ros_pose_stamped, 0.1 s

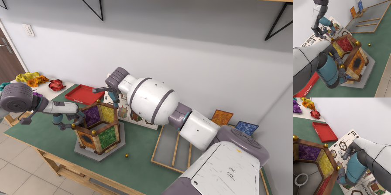R 667 -61 224, 5 3 -100, 91 40 6, 18, tips 24 31 133, 25 85 135, 9 54 93. L 497 95 191, 3 -3 -100, -69 72 -5, 5, tips 24 -39 133, 27 -72 135, 9 -56 78. Base. Camera 105 -287 723, 78 7 -62, 12 -99 5
right_pose: {position: {x: 0.6667, y: -0.0614, z: 0.2236}, orientation: {x: 0.546, y: 0.837, z: 0.026, w: 0.015}}
right_gripper: {position: 0.0183}
right_thumb: {thumb_x: 0.0238, thumb_y: 0.0310, thumb_z: 0.1332}
right_index: {index_x: 0.0254, index_y: 0.0849, index_z: 0.1353}
right_middle: {middle_x: 0.0087, middle_y: 0.0544, middle_z: 0.0926}
left_pose: {position: {x: 0.4974, y: 0.0951, z: 0.1910}, orientation: {x: -0.372, y: 0.928, z: -0.022, w: 0.009}}
left_gripper: {position: 0.0051}
left_thumb: {thumb_x: 0.0242, thumb_y: -0.0386, thumb_z: 0.1327}
left_index: {index_x: 0.0269, index_y: -0.0720, index_z: 0.1353}
left_middle: {middle_x: 0.0086, middle_y: -0.0561, middle_z: 0.0783}
base: {forward: 0.0000, left: 0.0000, turn_left: 0.000}

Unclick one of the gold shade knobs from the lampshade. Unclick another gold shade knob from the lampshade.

right_pose: {position: {x: 0.6674, y: -0.0631, z: 0.2161}, orientation: {x: 0.546, y: 0.837, z: 0.026, w: 0.015}}
right_gripper: {position: 0.0135}
right_thumb: {thumb_x: 0.0237, thumb_y: 0.0345, thumb_z: 0.1332}
right_index: {index_x: 0.0254, index_y: 0.0804, index_z: 0.1354}
right_middle: {middle_x: 0.0088, middle_y: 0.0542, middle_z: 0.0925}
left_pose: {position: {x: 0.4971, y: 0.0950, z: 0.1910}, orientation: {x: -0.372, y: 0.928, z: -0.022, w: 0.009}}
left_gripper: {position: 0.0000}
left_thumb: {thumb_x: 0.0252, thumb_y: -0.0446, thumb_z: 0.1300}
left_index: {index_x: 0.0279, index_y: -0.0668, index_z: 0.1327}
left_middle: {middle_x: 0.0086, middle_y: -0.0561, middle_z: 0.0782}
base: {forward: 0.0001, left: 0.0000, turn_left: 0.000}
